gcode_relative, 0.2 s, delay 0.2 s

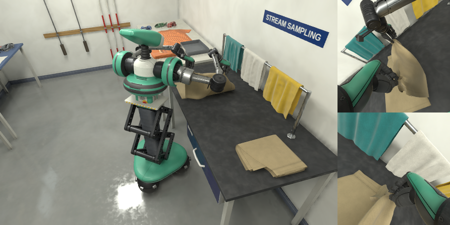R 467 -463 1000, 3 -5 -100, 62 -78 6, 0, tips 14 39 124, 22 52 126, 1 51 125, -13 47 122, -28 49 109. L 325 -217 1046, 0 0 -100, -66 75 0, 0, tips 16 -43 124, 22 -55 127, 5 -45 124, -13 -47 122, -28 -49 109. Base. Camera -1095 -776 1830, 69 38 -62, 44 -90 -7

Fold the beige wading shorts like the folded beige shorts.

T1 G91 G1 X11.4 Y9.7 Z-6.4 A-1.6 B-0.9 C-1.2 S0.0
T2 G91 G1 X11.9 Y10.0 Z-18.2
